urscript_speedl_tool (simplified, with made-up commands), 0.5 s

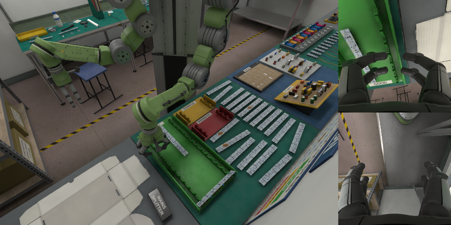R -519 584 666, 0 100 0, 60 0 -80, 126, tips 18 -74 147, 18 74 147, -18 74 147, -18 -74 147. L -94 676 396, 0 100 0, -91 0 -41, 28, tips 18 22 130, 18 -22 131, -18 -22 131, -18 22 131. Base. Camera 736, -3 74 67, 100 4 0

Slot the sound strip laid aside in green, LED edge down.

right: speedl(in_tool([0.002, -0.001, -0.001, 0.00, 0.00, 0.00]), a=5)
right: rq_move(0)
right: set_thumb([0.000, 0.000, 0.000])
right: set_index([0.000, 0.000, 0.000])
right: set_middle([0.000, 0.000, 0.000])
right: set_ring([0.000, 0.000, 0.000])
left: speedl(in_tool([-0.001, -0.002, -0.001, 0.00, 0.00, 0.00]), a=5)
left: rq_move(198)
left: set_thumb([0.000, 0.000, 0.000])
left: set_index([0.000, 0.000, 0.000])
left: set_middle([0.000, 0.000, 0.000])
left: set_ring([0.000, 0.000, 0.000])
set_base([-0.088, -0.045, 0.363])
